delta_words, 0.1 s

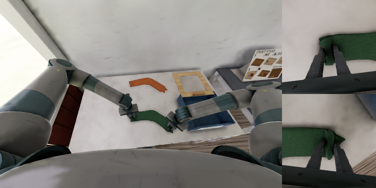R 227 742 195, -1 100 1, 70 1 -71, 28. L -73 743 276, 8 100 2, 98 -8 20, 25. Base. Head 0 56. Camera 757, 0 83 56, 100 0 0

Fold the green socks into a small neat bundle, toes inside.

R left 4 down 2 away 5 tipaway 0 close 10 L right 8 down 2 away 2 tipleft 1 close 10 B500500500
